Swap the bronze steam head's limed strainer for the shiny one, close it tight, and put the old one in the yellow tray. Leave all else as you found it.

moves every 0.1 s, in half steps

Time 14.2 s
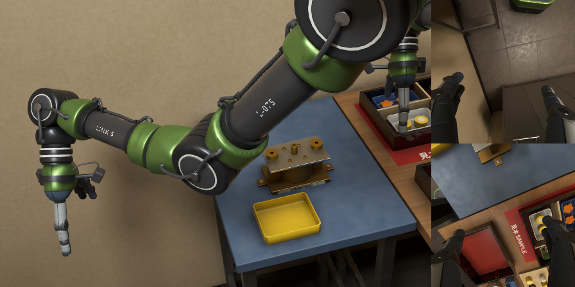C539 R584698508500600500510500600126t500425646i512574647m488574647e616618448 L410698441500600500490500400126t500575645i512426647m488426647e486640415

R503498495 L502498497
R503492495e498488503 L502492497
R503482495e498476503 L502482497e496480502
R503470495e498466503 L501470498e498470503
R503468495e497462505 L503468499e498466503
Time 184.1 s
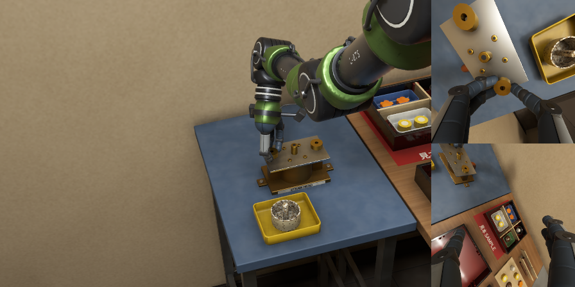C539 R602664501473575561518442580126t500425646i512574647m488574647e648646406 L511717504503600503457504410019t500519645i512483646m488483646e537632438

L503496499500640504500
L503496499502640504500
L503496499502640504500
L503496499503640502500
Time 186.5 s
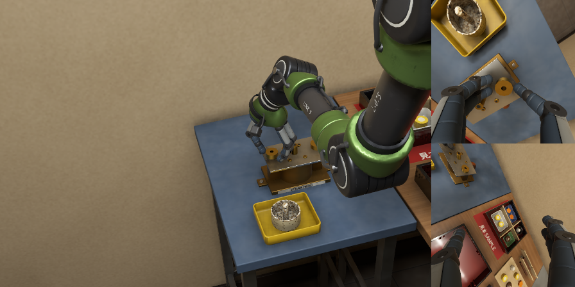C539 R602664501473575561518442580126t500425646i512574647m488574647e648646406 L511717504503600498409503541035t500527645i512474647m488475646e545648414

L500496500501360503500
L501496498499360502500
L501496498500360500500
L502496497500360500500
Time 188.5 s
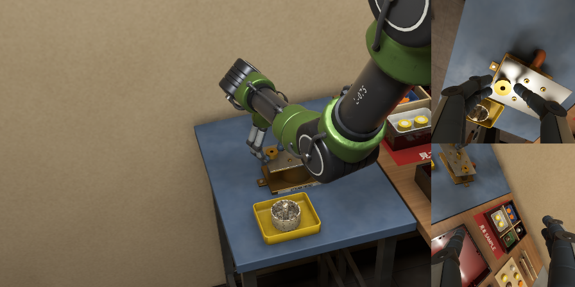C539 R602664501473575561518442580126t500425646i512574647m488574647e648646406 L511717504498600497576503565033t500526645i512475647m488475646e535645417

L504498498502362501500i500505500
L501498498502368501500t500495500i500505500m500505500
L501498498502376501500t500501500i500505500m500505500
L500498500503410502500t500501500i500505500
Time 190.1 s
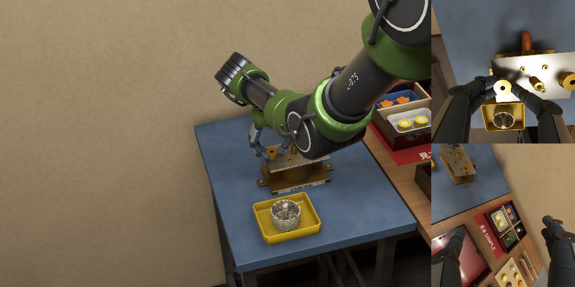C539 R602664501473575561518442580126t500425646i512574647m488574647e648646406 L511717504497600501600503492019t500520645i512482647m488484646e530638429

L501496498497640501500
L502496497497640501500
L504496498499640502500
L504496498499640502500
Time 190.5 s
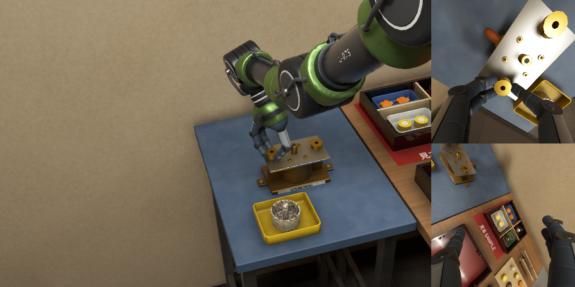C539 R602664501473575561518442580126t500425646i512574647m488574647e648646406 L511717504499600503560503420019t500520645i512483647m488484646e529628441

L502496497499640502500
L502496497499640502500
L502496497498640503500
L502496497500640504500
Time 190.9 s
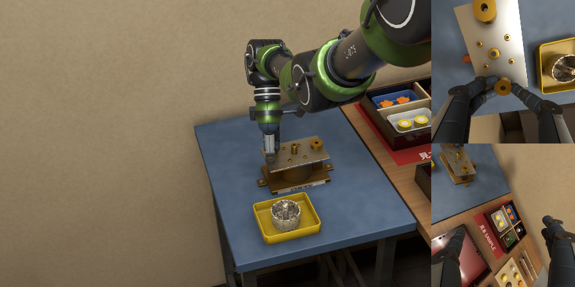C539 R602664501473575561518442580126t500425646i512574647m488574647e648646406 L511717504502600503481503402019t500520645i512483647m488484646e535629442

L501496498501640503500
L501496498501640503500
L501496498501640503500
L503498499502640504500
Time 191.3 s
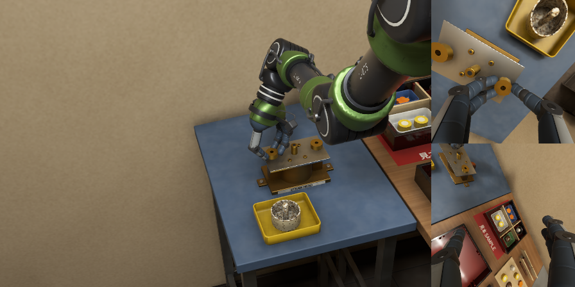C539 R602664501473575561518442580126t500425646i512574647m488574647e648646406 L511717504504600501414504449019t500520645i512483647m488485646e542639430

L503496499502640504500
L503496499502640504500
L503496499503642502500t500486495m500508498
L501496498503638502500
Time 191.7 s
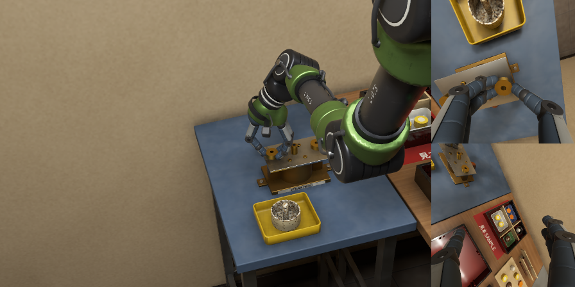C539 R602664501473575561518442580126t500425646i512574647m488574647e648646406 L511718504504600498405504531019t500521645i512483646m488485646e544647416

L501496498503630502500
L501496498505614503500t500490497i500508497m500505498
L500496500506580501500t500498499i500502499m500501499
L500496500504546500500t500501500i500499500m500499500
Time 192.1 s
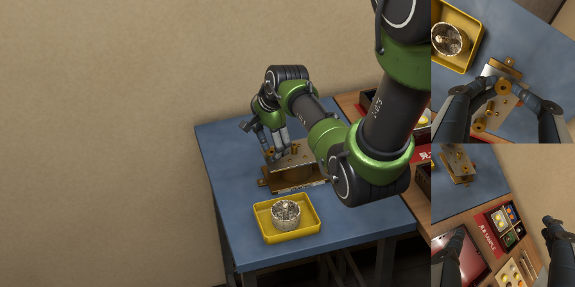C539 R602664501473575561518442580126t500425646i512574647m488574647e648646406 L511717504501600497447503585020t500521645i512482647m488484646e544650408

Lt500503500i500498500m500498500
Lt500504500i500497500m500497500
Lt500505500i500494500m500494500
Li500493500m500492500
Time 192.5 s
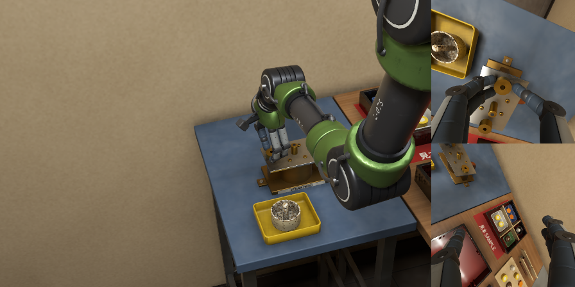C539 R602664501473575561518442580126t500425646i512574647m488574647e648646406 L511717504501600498454502589028t500525645i512479647m488481646e544650408

Lt500501501i500496500
L502498497500488500500
L502498497500452500500
L504496498500412500500
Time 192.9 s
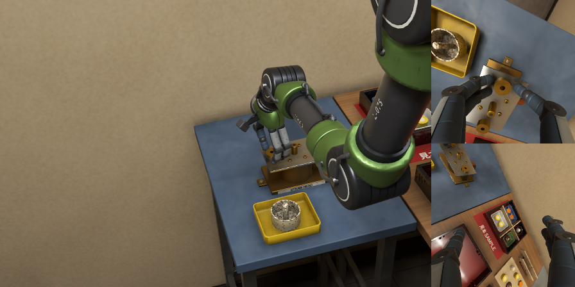C539 R602664501473575561518442580126t500425646i512574647m488574647e648646406 L511717504502600498446503584035t500526646i512474647m488475646e544650408

L504496498500382500500
L501494498499368502500
L500496500501362503500
L500496500501360503500
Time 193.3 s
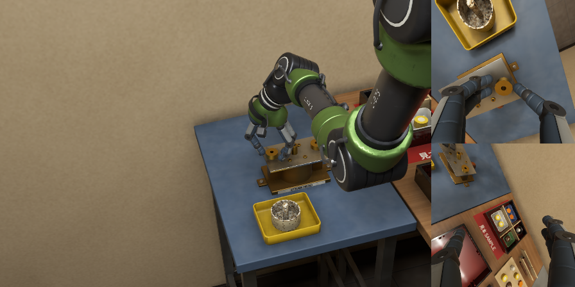C539 R602664501473575561518442580126t500425646i512574647m488574647e648646406 L511717504503600499403503525035t500526646i512474647m488474646e544647416

L501496498499360502500
L501496498500360500500
L502496497500360500500
L502498497500360500500
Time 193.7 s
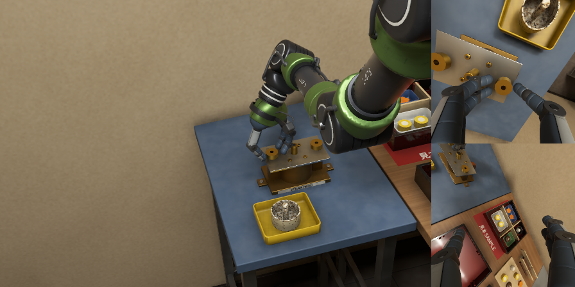C539 R602664501473575561518442580126t500425646i512574647m488574647e648646406 L511717504502600502418503443035t500526646i512474647m488474646e542639430

L502498497498360499500
L502498497498360499500
L502496497498360499500
L500496496498360499500
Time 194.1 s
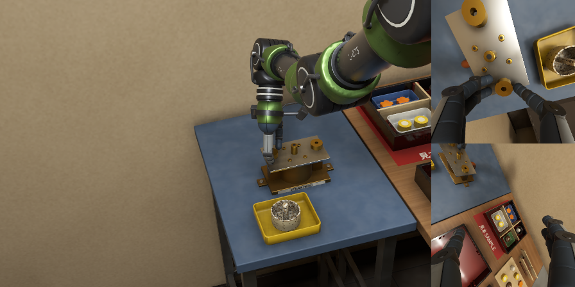C539 R602664501473575561518442580126t500425646i512574647m488574647e648646406 L511718504500600503489503401035t500526646i512474647m488474646e535629442

L500496496498360499500
L503494495500360500500
L503494495500360500500
L503494495501360498500
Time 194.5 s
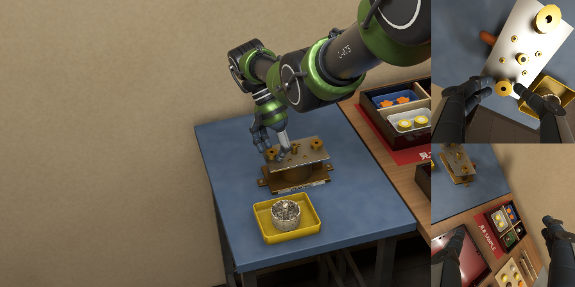C539 R602664501473575561518442580126t500425646i512574647m488574647e648646406 L511717504497600502567503426035t500526646i512474647m488474646e529628441

L502494497501360498500
L502496497501360498500
L504496498501360498500
L504498498501362498500
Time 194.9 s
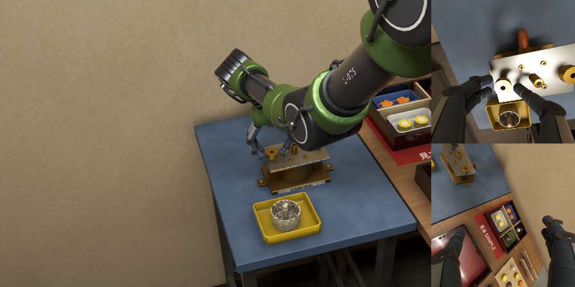C539 R602664501473575561518442580126t500425646i512574647m488574647e648646406 L511717504497600499600503502035t500526646i512474647m488474646e530638428

L504498498503362499500
L502498497502360501500t500496500i500504500m500503500
L502498497502360501500t500494500i500506500m500505500
L502500497502360501500
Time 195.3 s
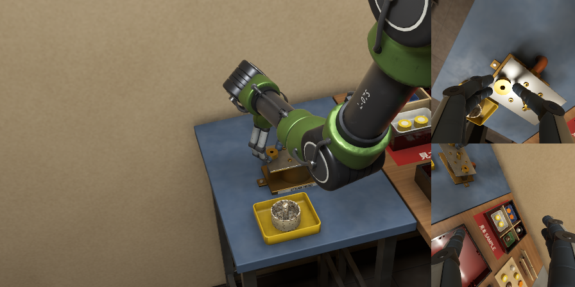C539 R602664501473575561518442580126t500425646i512574647m488574647e648646406 L511717504498600497564503577029t500523646i512477647m488476646e536647414

L501500498502366501500t500494500i500506500m500505501
L503500499502372501500t500499499i500506499m500504500
L502498501504404500500i500506500m500505500
L502498501504446500500t500500499i500501499m500506499
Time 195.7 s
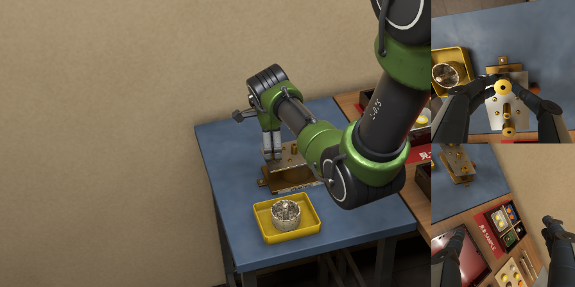C539 R602664501473575561518442580126t500425646i512574647m488574647e648646406 L511717504500600497493503600023t500522646i512482647m488481647e542650408

L501498498502504501500m500505500
L504500498500560500500t500495499i500504499m500503499
L504500498498600499500t500489496i500509497m500507497
L503498499500624500500t500484495i500513496m500509496
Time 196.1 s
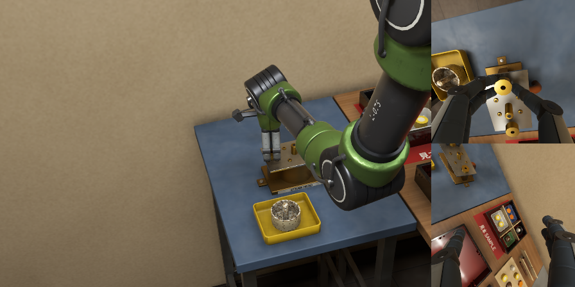C539 R602664501473575561518442580126t500425646i512574647m488574647e648646406 L511718504499600497515503599021t500521645i512482647m488484646e541649408

L503498499500634500500t500485494i500513495m500509496
L503498499501640498500
L503496499501640498500t500486495i500514495
L501496498499640497500
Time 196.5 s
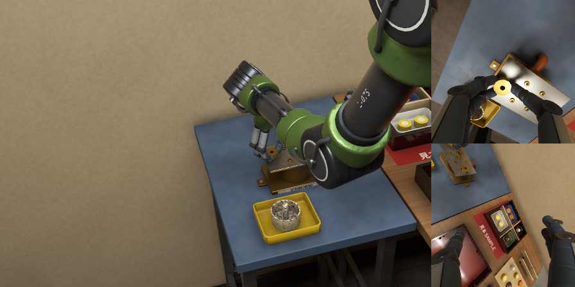C539 R602664501473575561518442580126t500425646i512574647m488574647e648646406 L511718504497600498583503556019t500520644i512482647m488484646e534645418

L503496499499640497500
L503496499499640497500
L501496498498640499500
L501496498498640499500
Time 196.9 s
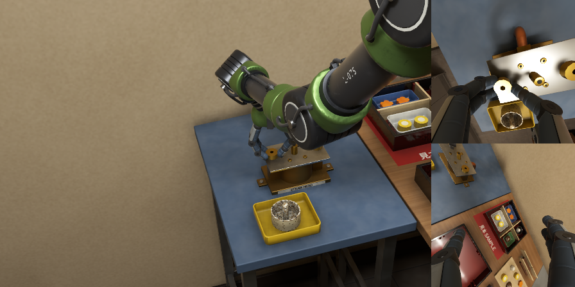C539 R602664501473575561518442579126t500425646i512574647m488574647e648646406 L511718504497600501597503476019t500520645i512482646m488484646e529635432

L504496498498640499500
L504496498498640499500
L504496498497640501500
L504496498499640502500
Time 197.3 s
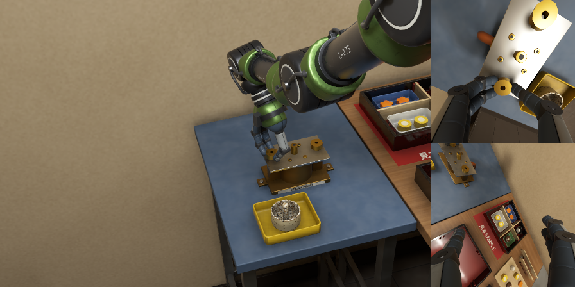C539 R602664501473575561518442580126t500425646i512574647m488574647e648646406 L511718504499600503546503411019t500520645i512482646m488484646e530627443

L504496498499640502500
L504496498499640502500
L503496499499640502500
L504496498499640502500
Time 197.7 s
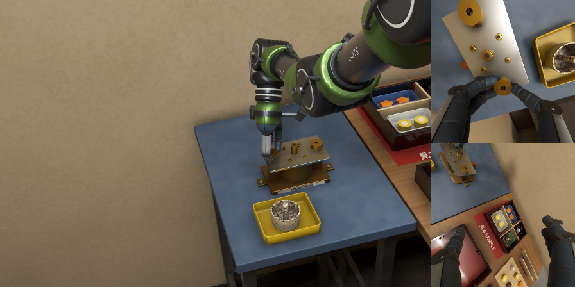C539 R602664501473575561518442580126t500425646i512574647m488574647e648646406 L511718504502600503465503406019t500520645i512483646m488484646e537631440

L504496498501640503500
L504496498501640503500
L504496498501640503500
L502496497501640503500
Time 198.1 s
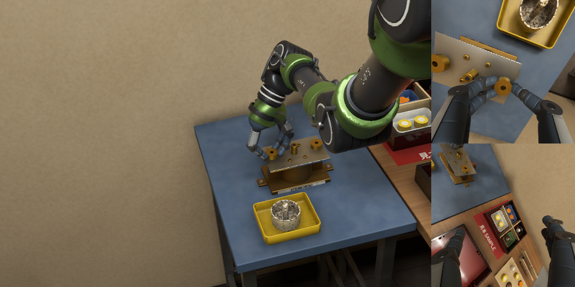C539 R602664501473575561518442580126t500425646i512574647m488574647e648646406 L511718504504600501407504464019t500520645i512483646m488485646e543641427

L504496498501640503500
L504496498502640504500
L504496498503638502500
L502496497503632502500
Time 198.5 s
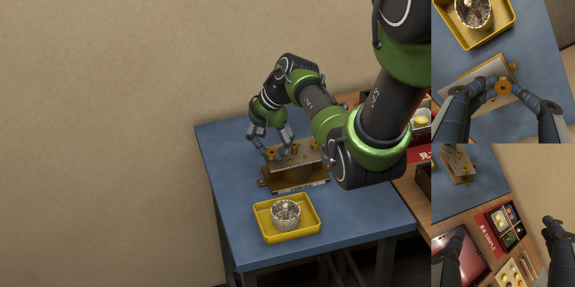C539 R602664501473575561518442580126t500425646i512574647m488574647e648646406 L511718504503600498411503546019t500520645i512483646m488485646e545648414

L501496498502620501500t500489496i500510497m500506498
L501496498503588502500t500496499i500503499m500502499
L500496500504552500500t500501500i500499500m500499500
L501496498503524499500t500502500i500498500m500498500
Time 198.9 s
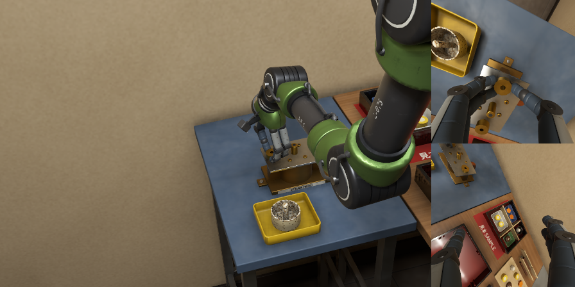C539 R602664501473575561518442580126t500425646i512574647m488574647e648646406 L511718504501600498451502587022t500521645i512481647m488483646e544650408

Lt500504500i500497500m500497500
Lt500504500i500497500m500496500
Lt500504500i500495499m500493500
Lt500502500
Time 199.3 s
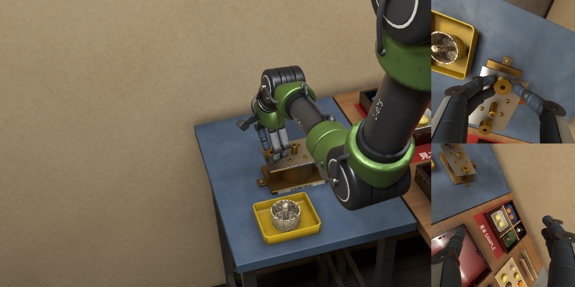C539 R602664501473575561518442580126t500425646i512574647m488574647e648646406 L511718504501600498455502589030t500525645i512478647m488479646e544650408

L501498498500492500500i500497500
L502496497500458500500
L502496497500420500500
L504494498500386500500
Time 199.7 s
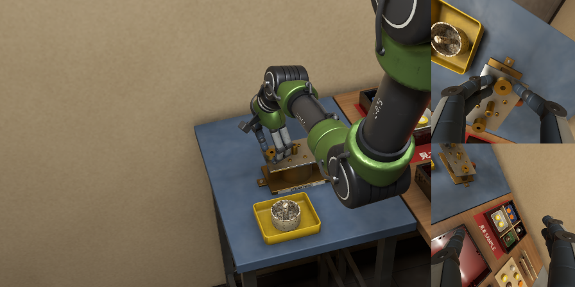C539 R602664501473575561518442580126t500425646i512574647m488574647e648646406 L511718504502600498437503578034t500526645i512475647m488475646e544650409

L501494498500370500500m500499501
L500494500501362503500
L500496500501360503500
L501496498499360502500
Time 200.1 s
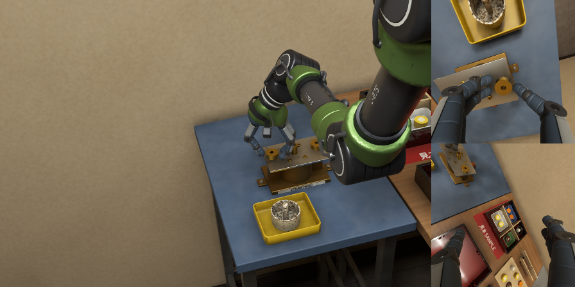C539 R602664501473575561518442580126t500425646i512574647m488574647e648646406 L511717504503600500400503508035t500526645i512474647m488474647e544646419

L501496498500360500500
L502496497500360500500
L502498497500360500500
L502498497498360499500
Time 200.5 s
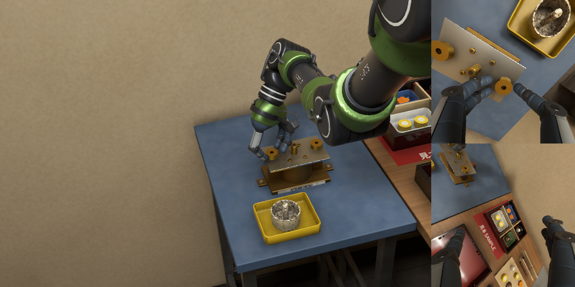C539 R602664501473575561518442580126t500425646i512574647m488574647e648646406 L511717504502600503428503430035t500526645i512474647m488474647e541637433

L500500496498360499500
L502498497498360499500
L501498494498360499500
L503496495498360499500
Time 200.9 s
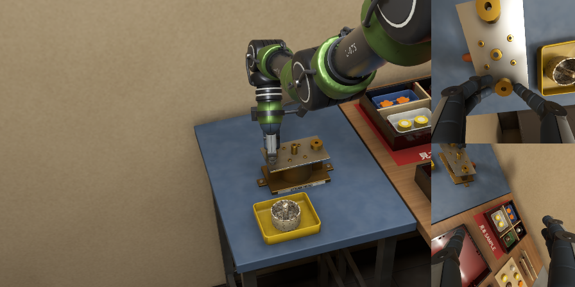C539 R602664501473575561518442580126t500425646i512574647m488574647e648646406 L511718504500600503506503400035t500526645i512474647m488474647e533627444

L502494497500360500500
L502494497500360500500
L502492497501360498500
L503494495501360498500
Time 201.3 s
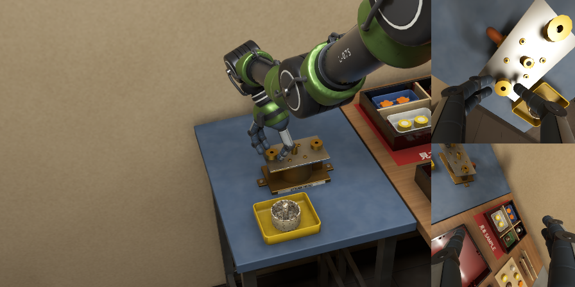C539 R602664501473575561518442580126t500425646i512574647m488574647e648646406 L511717504497600502579503439035t500526645i512474647m488474647e529630439

L503494495501360498500
L504496498501360498500
L504496498501360498500
L502498497501360498500
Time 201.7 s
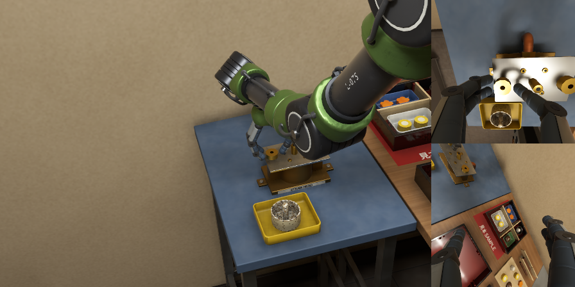C539 R602664501473575561518442580126t500425646i512574647m488574647e648646406 L511717504497600499598503519035t500526645i512474647m488474647e531640425

L502498497503360499500t500499501i500502500m500502500
L501500498502362501500t500496501i500505500m500506500
L503500499502362501500t500496500i500505500
L501502498502366501500t500494500i500505500m500506500
